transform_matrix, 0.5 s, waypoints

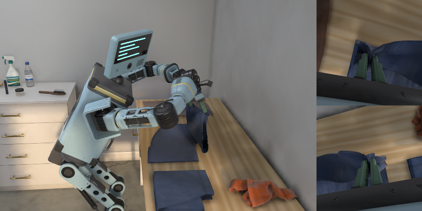R 589 -170 1104, 44 -1 -90, -1 -100 1, 7. L 587 177 998, 36 1 -93, 0 -100 -1, 10. Base. Camera 170 -1689 1772, 10 92 -38, 99 -10 1
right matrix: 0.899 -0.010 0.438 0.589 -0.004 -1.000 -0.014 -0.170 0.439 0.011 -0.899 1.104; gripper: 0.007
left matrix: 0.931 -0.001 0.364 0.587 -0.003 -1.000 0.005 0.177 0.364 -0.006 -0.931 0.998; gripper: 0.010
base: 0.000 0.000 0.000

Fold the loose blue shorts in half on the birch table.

right matrix: 0.903 -0.011 0.430 0.629 -0.005 -1.000 -0.015 -0.169 0.430 0.011 -0.903 1.104; gripper: 0.005
left matrix: 0.938 0.002 0.345 0.627 0.000 -1.000 0.005 0.177 0.345 -0.005 -0.938 0.997; gripper: 0.005
base: -0.038 0.000 0.000
